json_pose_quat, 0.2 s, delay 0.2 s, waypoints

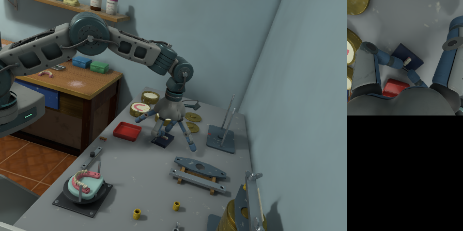R 597 300 18, 0 0 -100, -12 -99 0, 20, tips 0 -19 126, 121 0 140, 0 20 126, -121 0 140. Camera 826 -433 504, -25 86 -45, 90 38 22
{"arm": {"position": [0.597, 0.300, 0.018], "rotation": [0.001, 0.998, -0.061, -0.002], "gripper": 0.020, "thumb": [0.000, -0.019, 0.126], "index": [0.121, 0.000, 0.140], "middle": [0.000, 0.020, 0.126], "ring": [-0.121, 0.000, 0.140]}}

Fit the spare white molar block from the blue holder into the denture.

{"arm": {"position": [0.597, 0.299, 0.018], "rotation": [-0.002, 0.998, -0.060, 0.003], "gripper": 0.018, "thumb": [0.000, -0.019, 0.128], "index": [0.124, 0.000, 0.138], "middle": [0.000, 0.018, 0.127], "ring": [-0.123, 0.000, 0.139]}}
